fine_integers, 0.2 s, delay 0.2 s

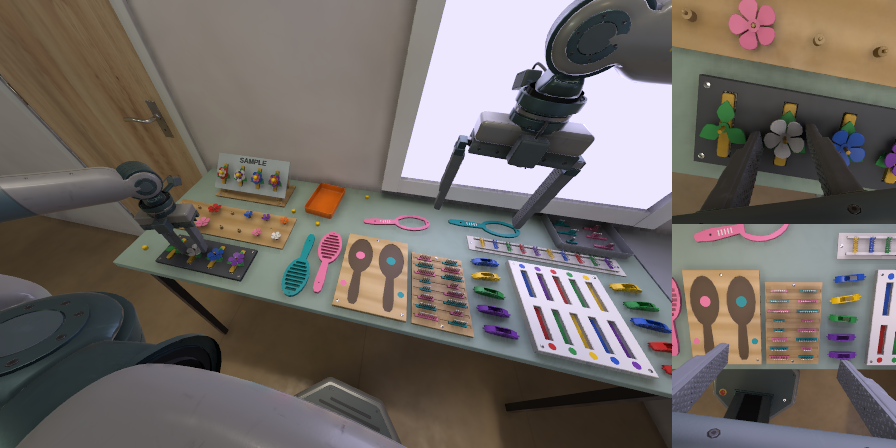R 511 -108 296, 0 0 -100, 0 -100 0, 128. L 353 595 26, 0 0 -100, 45 -89 0, 51. Base. Camera 128 31 592, 63 25 -74, 36 -93 0
51105,-10800,29582,31398,-13,-28,12800,35311,59544,2646,30522,7259,11,5125,0,0,0

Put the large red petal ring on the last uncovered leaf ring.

51066,-10810,29599,31407,-12,-27,12800,38188,60825,5234,30655,6869,-19,5126,0,21,-1
